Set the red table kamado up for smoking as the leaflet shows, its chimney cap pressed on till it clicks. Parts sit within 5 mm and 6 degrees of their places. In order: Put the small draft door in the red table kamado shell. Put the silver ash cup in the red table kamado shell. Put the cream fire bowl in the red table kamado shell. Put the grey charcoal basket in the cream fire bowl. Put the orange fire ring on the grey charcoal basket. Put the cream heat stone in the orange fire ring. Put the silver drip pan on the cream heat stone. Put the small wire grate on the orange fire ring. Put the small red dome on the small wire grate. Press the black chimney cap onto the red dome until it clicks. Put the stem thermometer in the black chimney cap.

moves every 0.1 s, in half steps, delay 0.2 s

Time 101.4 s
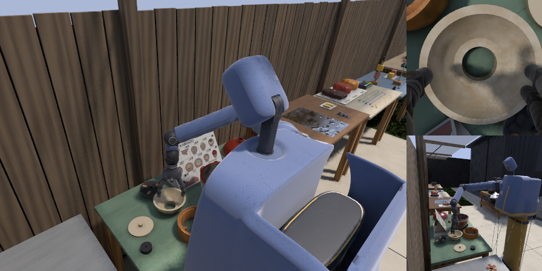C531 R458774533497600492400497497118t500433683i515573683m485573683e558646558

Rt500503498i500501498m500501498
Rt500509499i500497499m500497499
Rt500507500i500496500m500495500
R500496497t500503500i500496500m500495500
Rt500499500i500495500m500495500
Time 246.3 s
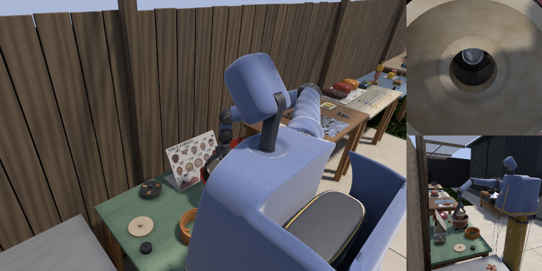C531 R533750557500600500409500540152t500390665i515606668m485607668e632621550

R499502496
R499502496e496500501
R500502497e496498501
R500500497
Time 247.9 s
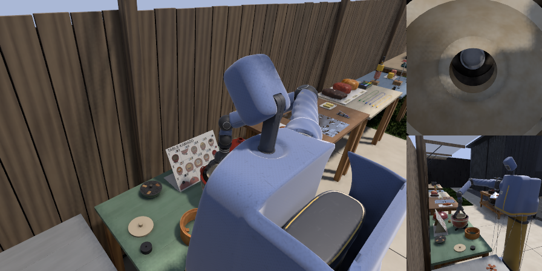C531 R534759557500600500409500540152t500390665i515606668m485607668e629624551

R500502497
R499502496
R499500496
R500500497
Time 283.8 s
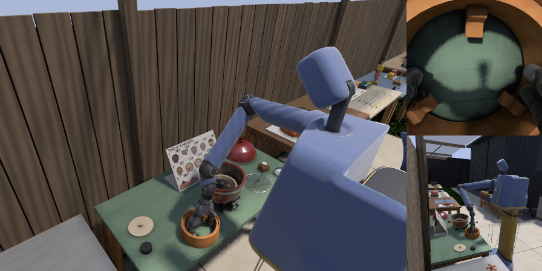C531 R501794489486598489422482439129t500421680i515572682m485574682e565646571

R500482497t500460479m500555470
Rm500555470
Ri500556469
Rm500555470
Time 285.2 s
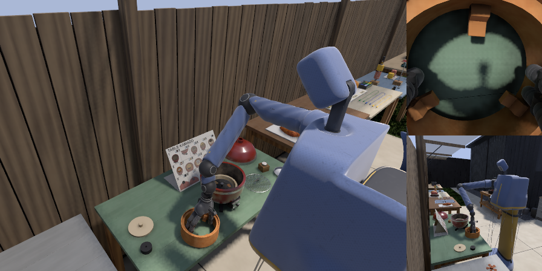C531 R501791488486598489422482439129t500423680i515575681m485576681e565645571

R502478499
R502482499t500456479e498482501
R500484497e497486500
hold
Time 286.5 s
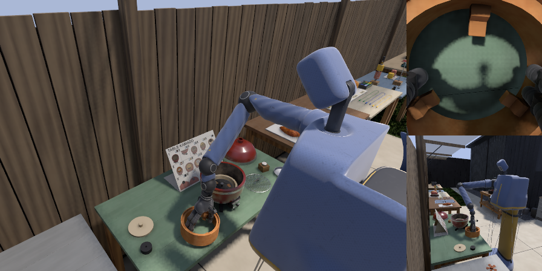C531 R501788489486598489422483439124t500429680i515575681m485576681e564642571

R499508498
R499508498
R500506497t500452478
R502504496
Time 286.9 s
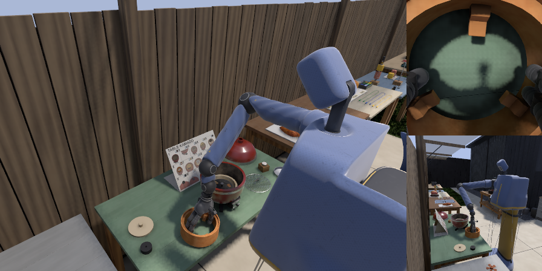C531 R501792489487598489422483439123t500430680i515575681m485576681e564645571

R500502497t500452478
R502504499t500452478
R503502500
hold
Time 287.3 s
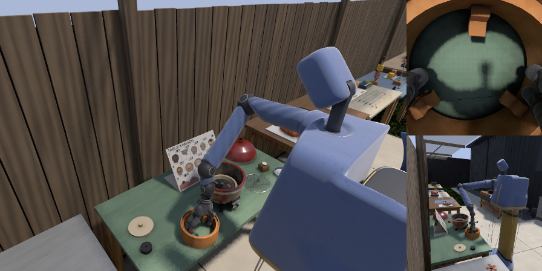C531 R501793488488599491422485439125t500428680i515575681m485576681e562646569

hold
Rt500478490i500529487m500527488
Rt500501495i500504495m500502496
Rt500504496i500498497m500496498
Rt500502497i500494498m500494499
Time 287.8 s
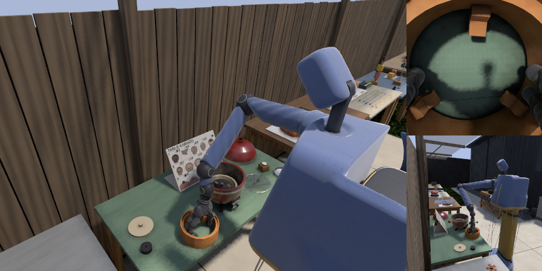C531 R501794488489599491422486439127t500426680i515576681m485576680e561646569

Rt500496498i500499499m500497499
Rt500497499i500498499m500497499
Rt500499500i500498500m500498500
Rt500510501i500489501m500491501
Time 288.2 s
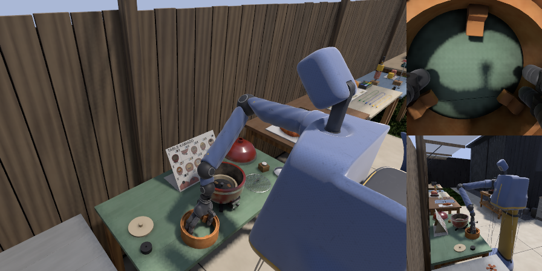C531 R501793488487599490422484439116t500431677i515570678m485569678e563646570

Rt500499499i500500499m500501500
Ri500502500m500501500
hold
Rt500494499
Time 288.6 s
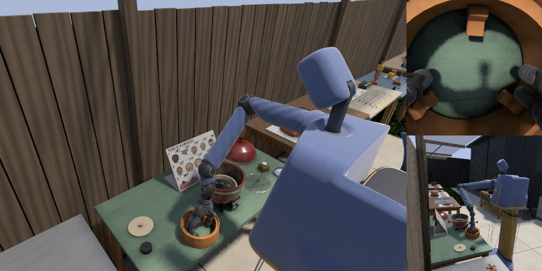C531 R501794489487599489422483439107t500435678i515565678m485565679e564646571

Rt500494499
hold
R504498499498500501500t500495499
R503498497497500505500t500495499
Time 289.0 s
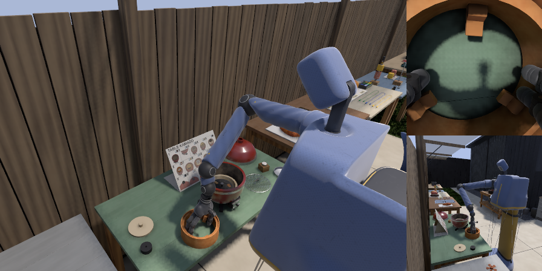C531 R501794488486598489422483439114t500432677i515569678m485568678e564646571

R503498497495500507500t500495499
R503500497497502505500t500492499i500504500m500505500
R504502499t500482498i500512500m500513500
R506502498497500503500t500479498i500513500m500517500
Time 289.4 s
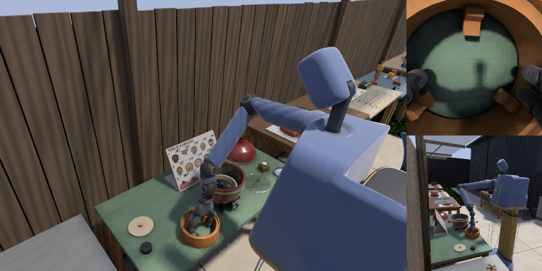C531 R501793488483598488423479440118t500428677i515569679m485569679e567647572

R507502499t500481497i500515499m500518499
Rt500485497i500520497m500521497
R506502501t500485495i500524495m500524494
R506504501t500484494i500528493m500526492
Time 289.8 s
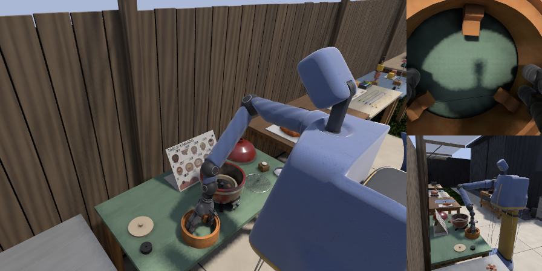C531 R501793488483598487423479440129t500419679i515570681m485571682e568647573

Rt500483493i500530491m500528491
Rt500481492i500532489m500530489
Rt500479491i500534486m500532487
Rt500477490i500536485m500534486
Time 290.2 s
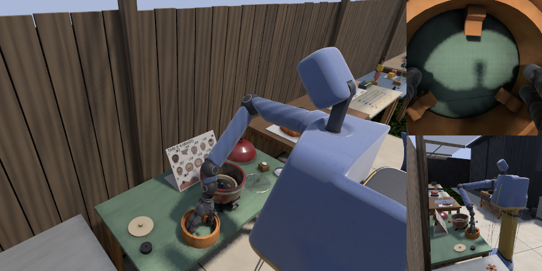C531 R502793489484598487423479440130t500421680i515573684m485574683e568647573

Rt500476489i500538483m500536484
Rt500474488i500540481m500538483
Rt500473487i500543480m500541482
Rt500471486i500545478m500543480
R505502496t500470485i500547477m500545479
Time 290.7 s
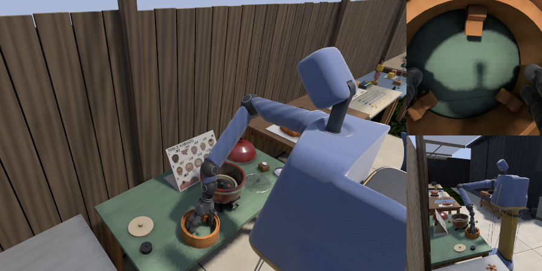C531 R501793489484598487423480440130t500421681i515573682m485574682e568647573

R503500495t500468484i500549475m500547477e516504507
R503498495t500466483i500551473m500549475e514498507
R502494496t500465482i500553472m500550474e516500507
R502490496t500463481i500554471m500552472e524504511
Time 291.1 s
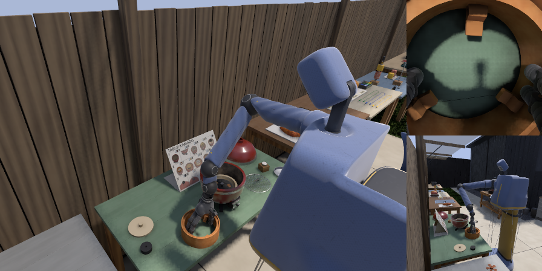C531 R502793489484598488422480440129t500423681i515574682m485574682e567646572

R500488497t500462479i500555470m500554470
R500484497t500460478i500555469
R500484497m500555469
R500484497i500556469
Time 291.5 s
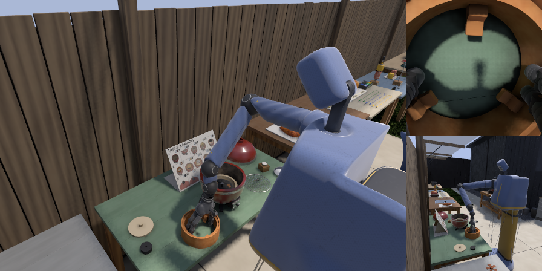C531 R502792489483598487423479440125t500426681i515574682m485574681e569646573

Rt500458479
Rt500457479i500556470
R502488499
hold
hold
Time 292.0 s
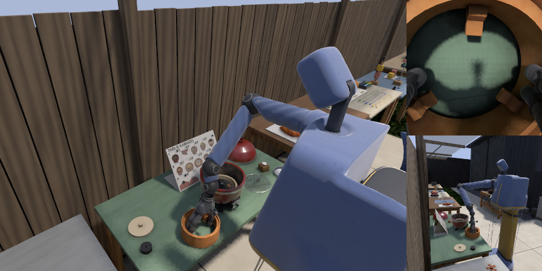C531 R502792489482597486423477440126t500425681i515574681m485574681e570646574

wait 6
R500488497
R500484497
R499482498
R500480500
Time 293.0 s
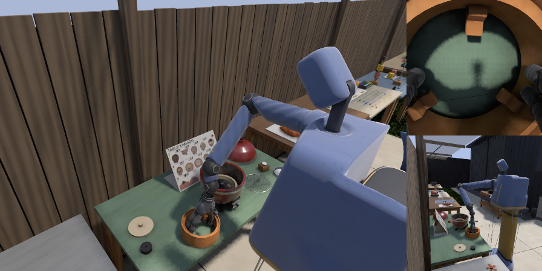C531 R502791489482597486423477440127t500425681i515574681m485574681e570646574

R502478499
R500478497
R500478497
R500478497
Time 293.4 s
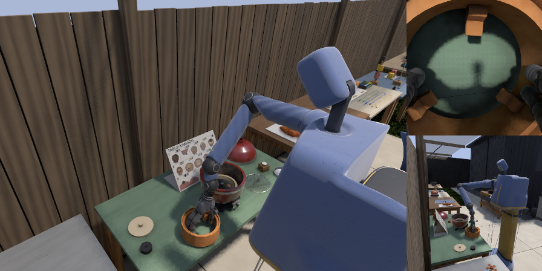C531 R502789489482597486423477440127t500424681i515574681m485574681e570644574

R500482497
R500484497
hold
hold
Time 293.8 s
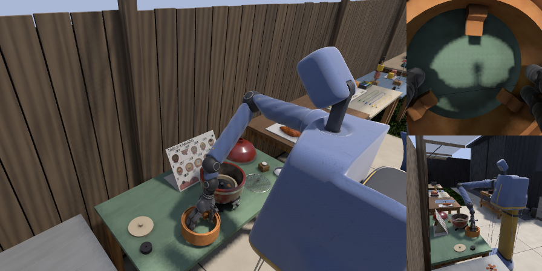C531 R502787489482597486423477440127t500425681i515574681m485574681e570643574

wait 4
R502486499
R502482499
R500478497e500480503
R500474497
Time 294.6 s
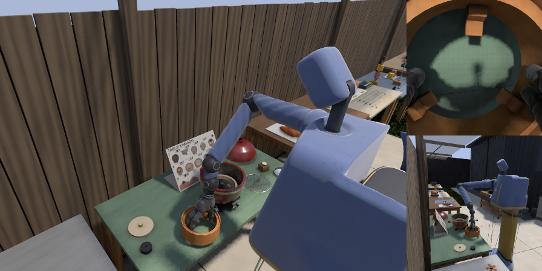C531 R502786489482597486423477440127t500425681i515574681m485574681e571643575

R499468498
R502464499
R500464497
R500462497
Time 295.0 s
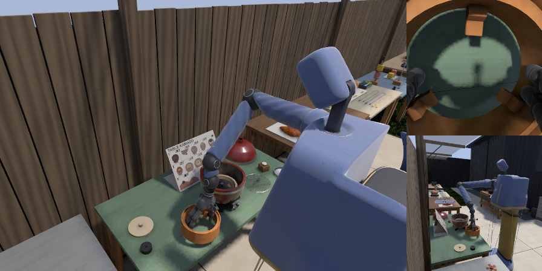C531 R502783489482597486423477440127t500425681i515574681m485574681e570639575

R499460498
R500460497
R500462497e504470505
R500462497e503468503
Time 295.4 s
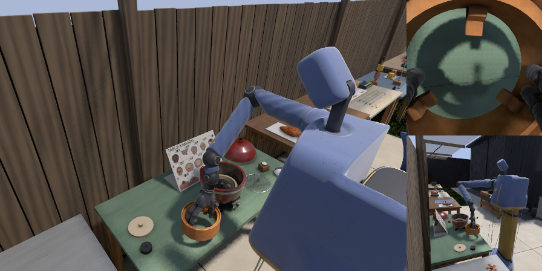C531 R502776489482597486423477440127t500425681i515574681m485574681e571634576

R500460497
R500460497
R502464499
R500462500
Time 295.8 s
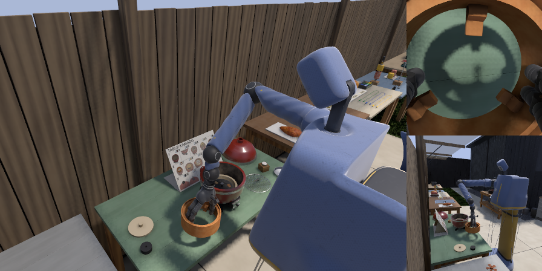C531 R502769489482597486423477440127t500425681i515574681m485574681e571629576

R499460498
R500460497
R500462497e504470502
R500462500e507466502
